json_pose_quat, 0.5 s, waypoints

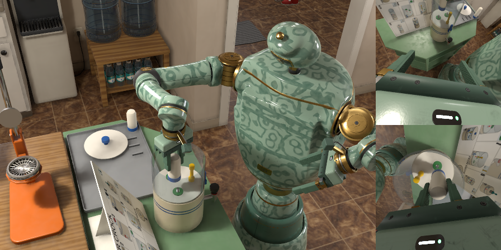R 476 -146 270, -1 0 -100, 98 -18 -1, 39. L 333 200 338, 26 -70 -66, -94 -35 0, 110. Base. Camera 1227 512 1266, -59 -48 -65, -64 77 2
{"right": {"position": [0.476, -0.146, 0.270], "rotation": [0.003, -0.768, -0.640, 0.002], "gripper": 0.039}, "left": {"position": [0.333, 0.200, 0.338], "rotation": [0.233, 0.749, -0.521, 0.337], "gripper": 0.110}, "base": [0.000, 0.000, 0.000]}

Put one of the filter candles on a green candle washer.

{"right": {"position": [0.480, -0.130, 0.248], "rotation": [0.002, -0.771, -0.637, 0.002], "gripper": 0.029}, "base": [0.000, 0.000, 0.001]}
